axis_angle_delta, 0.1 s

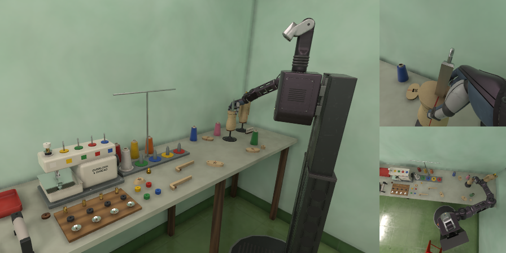R 425 -530 215, 27 41 -87, 89 -46 6, 39, tips 13 0 104, 13 64 105, 5 38 53, -8 36 47, -18 35 43. Base. Camera 107 1169 625, 34 -89 -30, -93 -37 5

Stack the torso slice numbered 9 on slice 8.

position: 0.0 0.0 -0.3; rotation: -0.94 0.31 -0.11 0.3; gripper: 2.4; thumb: 0.1 1.7 0.0; index: 0.2 -1.6 -0.3; middle: 0.0 0.0 0.0; ring: 0.0 -0.1 0.0; little: 0.0 0.0 0.0
base: 0.0 0.0 0.0
